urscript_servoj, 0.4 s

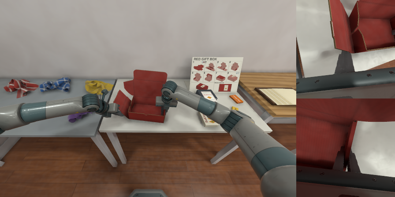R joints 58 25 -65 98 -126 97 -115, 635 -108 818, 16 1 -99, -4 -100 -1, 10. L joints 69 54 -89 120 -126 55 -110, 596 183 849, 40 -34 -85, -13 -94 31, 0. Torso joints 706. Base. Head 0 43. Camera 138 1 1436, 72 0 -69, 1 -100 0
servoj([1.0080, 0.4388, -1.1428, 1.7127, -2.2059, 1.7009, -2.0122]) # right
rq_move(235) # right
servoj([1.2115, 0.9378, -1.5503, 2.0972, -2.1961, 0.9649, -1.9123]) # left
rq_move(255) # left
set_torso([0.706])
set_base([0.000, 0.000, 0.0000])
set_head([0.0055, 0.7565])

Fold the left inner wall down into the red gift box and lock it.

servoj([1.0117, 0.4334, -1.1552, 1.7041, -2.2036, 1.7065, -2.0368]) # right
rq_move(254) # right
servoj([1.1207, 0.8618, -1.3252, 1.6858, -1.3710, 0.9517, -2.5503]) # left
set_base([0.000, 0.000, 0.0002])
